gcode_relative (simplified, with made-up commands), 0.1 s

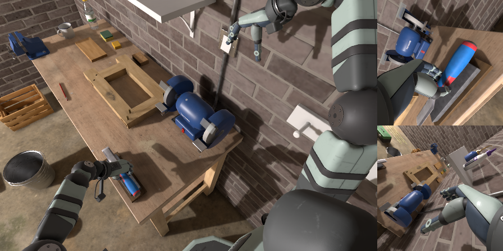R 446 -344 538, 0 0 -100, 100 0 0, 81, tips 13 -10 103, 18 89 104, 3 90 105, -11 90 102. L 570 67 73, 9 0 -100, 8 100 1, 24, tips 13 -19 104, 17 -56 105, 3 -55 105, -10 -54 102. Camera 181 88 856, 43 -39 -81, -65 -76 2

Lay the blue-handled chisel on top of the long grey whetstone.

T2 G91 G1 X0.3 Y0.3 Z-0.4 A0.0 B0.0 C0.0 S8.7
